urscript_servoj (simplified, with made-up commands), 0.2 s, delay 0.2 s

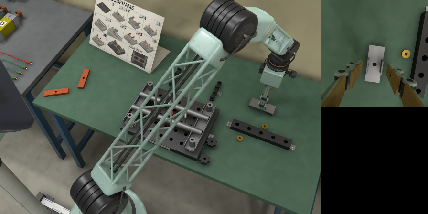R joints 44 48 89 0 43 -113, 652 -595 72, 0 1 -100, -93 36 1, 68. Torso joints 92. Base. Camera -335 -282 1368, 57 10 -82, 12 -99 -4
servoj([0.7639, 0.8327, 1.5617, 0.0052, 0.7553, -1.9687])
rq_move(156)
set_torso([0.092])
set_base([0.000, 0.000, 0.0000])

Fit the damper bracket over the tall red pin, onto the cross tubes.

servoj([0.7639, 0.8527, 1.5731, 0.0050, 0.7183, -1.9688])
set_base([0.000, 0.000, 0.0004])
